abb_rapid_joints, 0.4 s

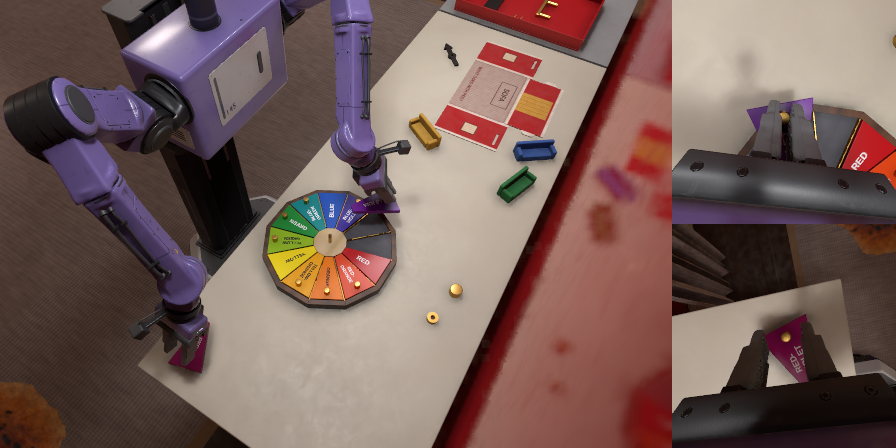R joints 161 34 -31 126 81 39 121, 324 -533 74, -2 -40 -91, -100 4 0, 38. L joints 134 -11 38 98 97 55 98, 515 22 111, 40 22 -89, 47 -88 -1, 12. Torso joints 713. Base. Camera 755 -627 1029, -28 47 -84, 85 52 0
T_ROB_R: MoveAbsJ [161.2,34.0,-31.5,126.1,80.7,39.4,120.6], vmax, fine, tool0;
T_ROB_R: g_MoveTo 37.6;
T_ROB_L: MoveAbsJ [134.0,-10.9,37.5,98.2,97.3,55.2,98.3], vmax, fine, tool0;
T_ROB_L: g_MoveTo 12.2;
Set_torso [712.8];
Set_base [0.0,0.0,0.0];

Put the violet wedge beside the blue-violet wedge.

T_ROB_R: MoveAbsJ [161.3,34.0,-31.5,126.2,80.7,39.3,120.6], vmax, fine, tool0;
T_ROB_L: MoveAbsJ [122.7,-15.2,41.2,88.1,90.7,66.7,107.2], vmax, fine, tool0;
T_ROB_L: g_MoveTo 0.4;
Set_base [0.1,0.0,0.0];
